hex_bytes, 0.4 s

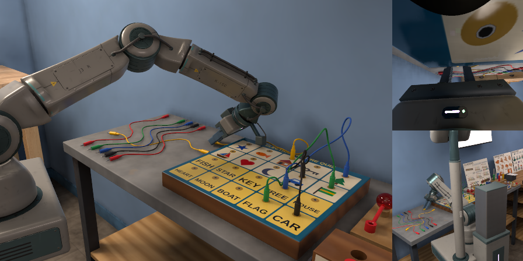R 62 384 980, -54 70 47, -66 0 -75, 24. Base. Camera 1222, 0 34 94, 100 0 0

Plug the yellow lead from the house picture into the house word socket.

7FE80080C7F9804811FEF800800800
